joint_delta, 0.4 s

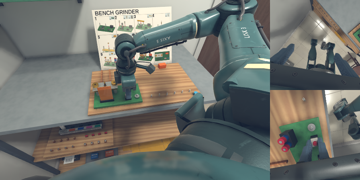R joints 111 62 -119 123 -87 76 -2, 376 -256 58, 0 0 -100, -86 50 0, 17. L joints 147 39 -114 101 134 -98 55, 376 179 340, 0 0 -100, 0 -100 0, 110. Torso joints 332. Base. Head -40 46. Camera 91 -52 441, 53 -45 -72, -65 -76 0

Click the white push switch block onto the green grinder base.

R482496494495484484502483 L498497500497500500499500 B500500500
